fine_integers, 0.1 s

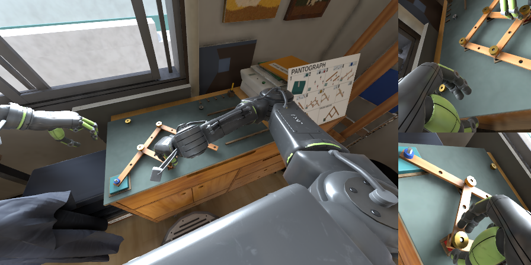R 347 -6 57, 0 0 -100, 84 54 0, 33, tips 15 23 125, 23 70 125, 7 70 125, -10 40 65, -22 39 58. L 488 244 133, 0 0 -100, -34 94 0, 36, tips 14 -22 124, 23 -73 126, 6 -72 125, -10 -40 66, -21 -39 60. Base. Head -21 51. Camera 93 -26 508, 58 -23 -78, -36 -93 0
34742,-565,5742,-15115,-27502,-58,3267,1461,2265,12480,2338,7020,12547,680,7045,12515,-968,4042,6534,-2166,3911,5848,48785,24428,13268,-5468,30927,-74,3568,1444,-2186,12411,2335,-7268,12556,599,-7239,12507,-987,-3988,6633,-2094,-3884,6003,0,0,0,-3724,8902

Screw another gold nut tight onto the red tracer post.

34811,-575,5748,-14792,-27770,-53,3289,1464,2236,12429,2338,7051,12526,620,7058,12520,-973,4037,6510,-2157,3918,5919,48793,24418,13272,-5465,30925,-62,3563,1458,-2176,12413,2332,-7274,12554,596,-7245,12504,-992,-3996,6628,-2065,-3876,6008,0,12,1,-3704,8906
